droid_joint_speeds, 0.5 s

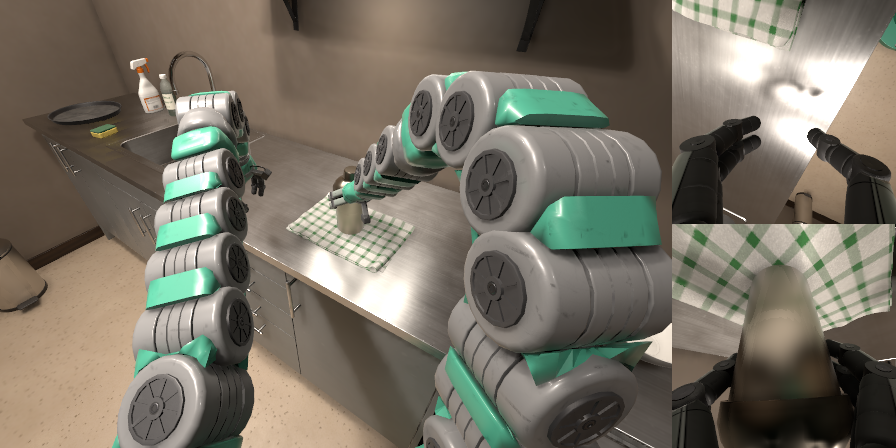R joints 8 5 3 30 9 0 -107, 699 -301 106, 72 -5 -70, 6 100 0, 81, tips 0 -50 145, 12 48 146, -12 47 147. L joints -48 21 18 0 -14 33 -29, 796 -32 103, 23 -8 -97, -76 61 -23, 50, tips 0 34 146, 12 -33 147, -12 -33 147. Camera 31 -28 593, 74 -25 -63, -32 -95 0

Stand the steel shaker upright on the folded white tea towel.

[0.00, 0.00, 0.00, 0.00, 0.00, 0.00, 0.00, 0.36, 0.000, -0.071, 0.010, 0.000, 0.063, 0.008, 0.000, 0.063, 0.010, 0.00, 0.00, 0.00, 0.00, 0.00, 0.00, 0.00, 0.60, 0.000, 0.000, 0.000, 0.000, 0.000, 0.000, 0.000, 0.000, 0.000]
